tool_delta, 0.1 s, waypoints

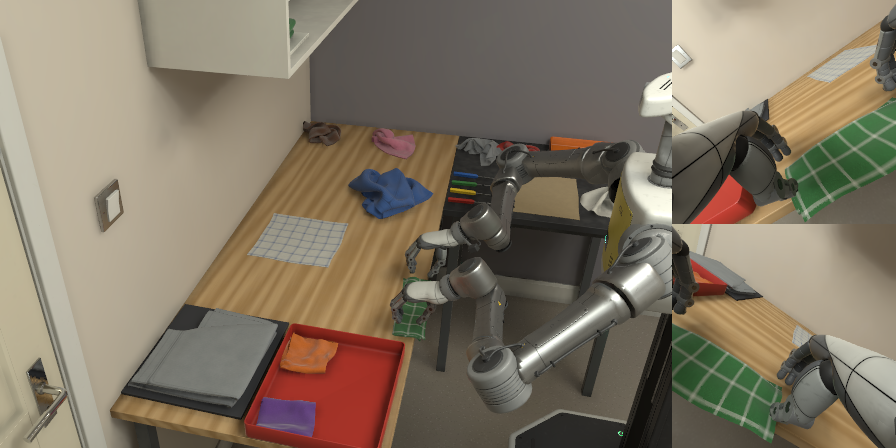R 248 1142 1588, -23 97 0, -94 -22 24, 35, tips 14 25 134, 25 76 135, 7 76 135, -11 77 131. L 195 1142 1384, -20 97 11, 95 22 -23, 35, tips 14 -25 134, 24 -76 135, 6 -76 136, -11 -77 132. Base. Camera 1195, 0 53 85, 100 0 0

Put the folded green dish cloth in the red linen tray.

R491483491480494499499t500500500i500501500m500500501r500500500 L496520490519494501501t500500500i500500500m500500500r500501500 B499500500
